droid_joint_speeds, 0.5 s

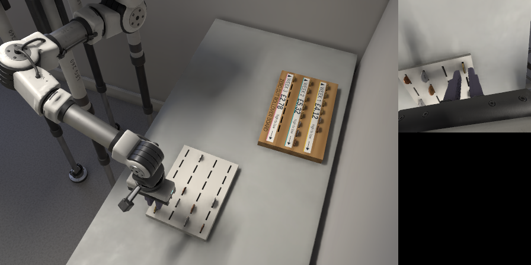R joints 98 102 -104 104 -81 73 87, 574 -366 54, 0 1 -100, -99 -12 0, 16. Torso joints 608. Base. Camera 897 -682 978, -30 51 -81, 86 51 0

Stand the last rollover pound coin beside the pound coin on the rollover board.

[-0.02, -0.07, -0.03, -0.02, -0.07, -0.01, 0.01, 0.86, 0.001, 0.000, 0.000, 0.000]
